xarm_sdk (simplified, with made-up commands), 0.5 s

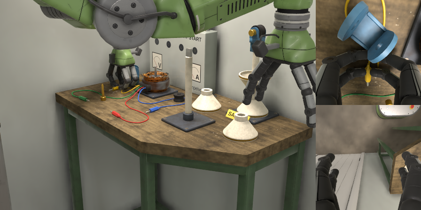R 404 -335 175, 0 0 -100, 0 100 0, 126, tips 18 -74 147, 18 74 147, -18 74 147, -18 -74 147. L 518 428 -2, 0 1 -100, 10 -99 -1, 0, tips 18 8 131, 18 -5 131, -18 -11 129, -18 11 129. Base. Camera -228 -788 451, 56 76 -34, 80 -60 -1
right.set_servo_cartesian([404.0, -334.9, 174.5, 180.0, -0.1, 180.0])
right.set_gripper_position(850)
right.move_thumb(18.4, -73.8, 146.7)
right.move_index(18.4, 73.6, 146.7)
right.move_middle(-18.4, 73.6, 146.7)
right.move_ring(-18.4, -73.6, 146.7)
left.set_servo_cartesian([518.2, 427.7, -2.3, -179.6, -0.2, 6.0])
left.set_gripper_position(0)
left.move_thumb(18.2, 7.8, 130.7)
left.move_index(18.4, -5.1, 131.0)
left.move_middle(-18.4, -10.8, 128.9)
left.move_ring(-18.4, 10.8, 128.8)
base.move(0.0, 0.0, 0.0)

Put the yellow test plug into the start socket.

right.set_servo_cartesian([404.4, -334.4, 174.5, 180.0, -0.1, 180.0])
left.set_servo_cartesian([505.2, 443.0, 25.8, -179.7, 0.0, -2.4])
left.move_thumb(18.2, -8.3, 118.8)
left.move_index(18.4, 17.9, 112.0)
left.move_middle(-18.4, 10.3, 114.4)
left.move_ring(-18.4, -9.3, 116.0)
base.move(0.1, -0.1, 0.0)
